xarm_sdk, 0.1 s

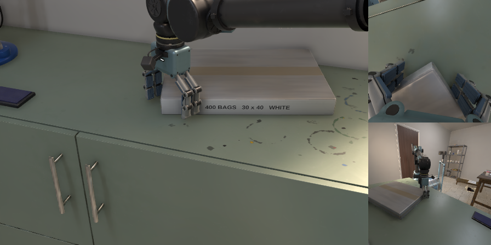R 672 684 11, -2 0 -100, 47 88 -1, 120. Camera -199 339 549, 80 29 -53, 33 -94 -1
arm.set_servo_cartesian([671.8, 684.0, 11.2, -179.6, -1.0, 151.9])
arm.set_gripper_position(850)

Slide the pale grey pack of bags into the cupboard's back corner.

arm.set_servo_cartesian([678.2, 693.0, 11.2, -179.9, -0.4, 150.4])
arm.set_gripper_position(849)
